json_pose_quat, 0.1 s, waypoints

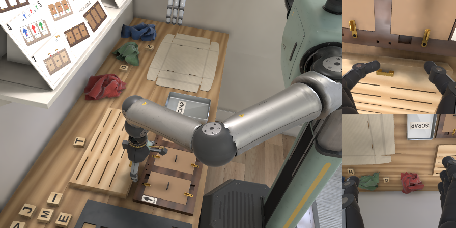R 530 -280 408, 0 0 -100, 0 100 0, 126, tips 0 -75 145, 23 74 147, 0 74 147, -23 74 147. L 561 243 62, -1 -11 -99, 6 99 -11, 69, tips 0 51 145, 23 -102 129, 0 -36 138, -23 -102 129. Base. Camera 414 912 963, 6 -73 -68, -99 -15 8
{"right": {"position": [0.530, -0.280, 0.408], "rotation": [0.001, 0.000, -1.000, 0.001], "gripper": 0.126, "thumb": [0.000, -0.075, 0.145], "index": [0.023, 0.074, 0.147], "middle": [0.000, 0.074, 0.147], "ring": [-0.023, 0.074, 0.147]}, "left": {"position": [0.561, 0.243, 0.062], "rotation": [0.003, -0.030, -0.998, 0.054], "gripper": 0.069, "thumb": [0.000, 0.051, 0.145], "index": [0.023, -0.102, 0.129], "middle": [0.000, -0.036, 0.138], "ring": [-0.023, -0.102, 0.129]}, "base": [0.000, 0.000, 0.000]}

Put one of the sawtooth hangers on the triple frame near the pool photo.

{"right": {"position": [0.529, -0.279, 0.408]}, "left": {"position": [0.564, 0.239, 0.063], "rotation": [0.007, -0.035, -0.997, 0.062], "gripper": 0.058, "thumb": [0.000, 0.044, 0.142], "middle": [0.000, -0.033, 0.133], "ring": [-0.023, -0.102, 0.130]}}
